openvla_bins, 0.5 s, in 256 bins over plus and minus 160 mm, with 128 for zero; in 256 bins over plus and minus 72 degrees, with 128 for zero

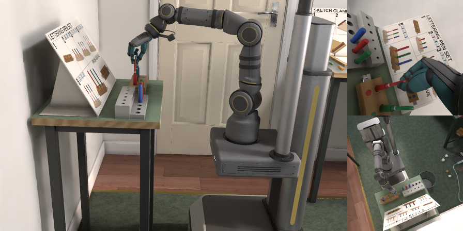R -148 -209 1459, -23 85 47, -86 5 -51, 0, tips 13 31 104, 13 47 106, 5 36 58. Base. Camera 472, 4 -93 -37

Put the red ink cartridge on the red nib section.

128 129 128 128 128 128 0 128 128 128 128 128 128 128 128 128 128 128 128
